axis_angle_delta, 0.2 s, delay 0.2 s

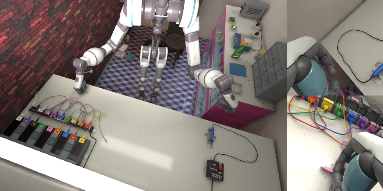R 425 -617 -1, 4 9 -100, 91 -41 0, 0, tips 24 49 134, 28 65 136, 9 54 87. L 621 483 201, 0 1 -100, -50 -87 -1, 3, tips 24 -41 133, 27 -75 135, 9 -55 93. Base. Camera 1072 -109 1102, -50 2 -86, -4 100 5

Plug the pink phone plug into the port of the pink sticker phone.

right position: -0.5 0.2 -0.3; rotation: 0.38 0.91 0.14 0.1; thumb: 0.2 1.0 -0.5; index: 0.1 -1.1 -0.6; middle: 0.0 0.0 -0.7
left position: 0.0 0.0 0.0; gripper: 0.3; thumb: 0.0 0.0 0.1; index: 0.0 0.0 0.1; middle: 0.0 0.0 0.1
base: 0.0 0.0 0.0
